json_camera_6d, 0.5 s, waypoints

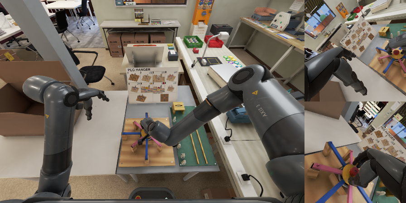R -36 178 694, -2 62 78, -43 -71 56, 42, tips 17 17 123, 26 76 125, 6 76 124, -13 41 67. L -254 28 532, -1 67 74, -33 70 -63, 96, tips 17 13 122, 29 -106 123, 6 -107 125, -18 -107 121. Base. Head 0 49. Camera 759, 0 -66 -75
{"right": {"position": [-0.036, 0.178, 0.694], "rotation": [-0.901, 0.328, -0.284, -0.434, -0.709, 0.556], "gripper": 0.042, "thumb": [0.017, 0.017, 0.123], "index": [0.026, 0.076, 0.125], "middle": [0.006, 0.076, 0.124], "ring": [-0.013, 0.041, 0.067]}, "left": {"position": [-0.254, 0.028, 0.532], "rotation": [0.942, 0.252, -0.221, -0.335, 0.699, -0.632], "gripper": 0.096, "thumb": [0.017, 0.013, 0.122], "index": [0.029, -0.106, 0.123], "middle": [0.006, -0.107, 0.125], "ring": [-0.018, -0.107, 0.121]}, "base": [0.000, 0.000, 0.000], "head": [-0.001, 0.848]}

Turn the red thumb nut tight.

{"right": {"position": [-0.035, 0.179, 0.694], "rotation": [-0.689, 0.544, -0.478, -0.723, -0.549, 0.418], "gripper": 0.019, "thumb": [0.017, 0.030, 0.123], "index": [0.025, 0.062, 0.125], "middle": [0.006, 0.064, 0.124], "ring": [-0.013, 0.041, 0.066]}, "left": {"position": [-0.254, 0.028, 0.531], "rotation": [0.942, 0.252, -0.220, -0.335, 0.699, -0.632], "gripper": 0.096, "thumb": [0.017, 0.013, 0.122], "index": [0.029, -0.106, 0.123], "middle": [0.006, -0.107, 0.125], "ring": [-0.018, -0.107, 0.121]}, "base": [0.000, 0.000, 0.000], "head": [-0.001, 0.848]}
